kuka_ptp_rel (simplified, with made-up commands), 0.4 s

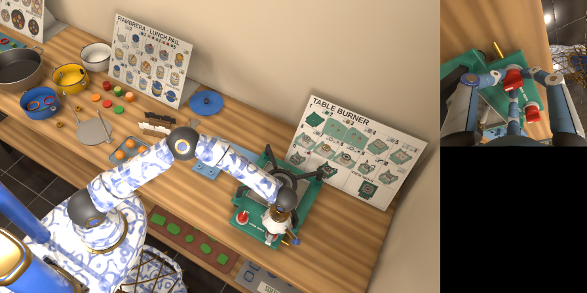R joints 29 61 -51 76 48 66 149, 365 -471 922, -2 1 -100, -59 81 1, 29, tips 0 -22 145, 20 10 145, -20 11 146. Torso joints 585. Base. Camera -126 -556 2079, 50 30 -81, 53 -85 1

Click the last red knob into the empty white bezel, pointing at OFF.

GRIP(42.8)
SET_thumb({thumb_x 0.0, thumb_y -11.3, thumb_z 2.0})
SET_index({index_x 10.7, index_y 7.1, index_z 2.6})
SET_middle({middle_x -10.9, middle_y 6.8, middle_z 2.5})
